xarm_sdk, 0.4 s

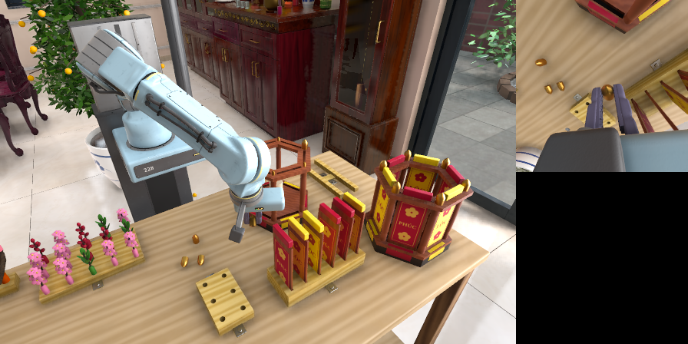R 628 87 125, -21 12 -97, 48 88 0, 15. Camera 1103 -141 615, -72 39 -57, 50 87 -4
arm.set_servo_cartesian([627.9, 86.9, 125.2, 179.9, -13.9, 151.3])
arm.set_gripper_position(181)

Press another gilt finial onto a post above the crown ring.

arm.set_servo_cartesian([619.7, 102.8, 170.6, 179.9, -30.5, 149.4])
arm.set_gripper_position(0)
